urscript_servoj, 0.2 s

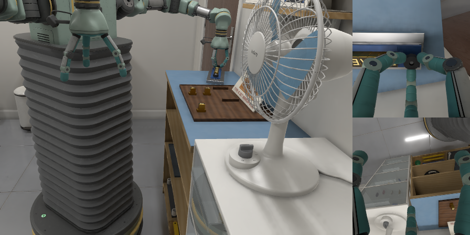R joints 99 54 -80 126 -120 126 119, 384 -239 199, 0 0 -100, 0 100 0, 142, tips 0 -82 147, 71 41 147, -71 41 147. L joints 25 93 -37 84 -114 93 108, 332 649 53, 0 0 -100, -81 59 0, 22, tips 0 19 147, 16 -9 146, -16 -9 146. Torso joints 360. Base. Camera 950 -710 391, -49 77 -41, 83 55 5
servoj([1.7278, 0.9362, -1.3945, 2.1912, -2.0892, 2.1937, 2.0853]) # right
rq_move(0) # right
set_thumb([0.000, -0.082, 0.147]) # right
set_index([0.071, 0.041, 0.147]) # right
set_middle([-0.071, 0.041, 0.147]) # right
servoj([0.4376, 1.6216, -0.6451, 1.4700, -1.9891, 1.6305, 1.8927]) # left
rq_move(216) # left
set_thumb([0.000, 0.019, 0.147]) # left
set_index([0.016, -0.009, 0.146]) # left
set_middle([-0.016, -0.009, 0.146]) # left
set_torso([0.360])
set_base([0.000, 0.000, 0.0000])

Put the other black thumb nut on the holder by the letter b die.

servoj([1.7278, 0.9352, -1.3950, 2.1900, -2.0895, 2.1939, 2.0851]) # right
servoj([0.4284, 1.6158, -0.6418, 1.4651, -1.9887, 1.6251, 1.6838]) # left
rq_move(242) # left
set_thumb([0.000, 0.008, 0.142]) # left
set_index([0.003, -0.002, 0.139]) # left
set_middle([-0.002, -0.001, 0.139]) # left
set_base([0.000, 0.000, -0.0001])
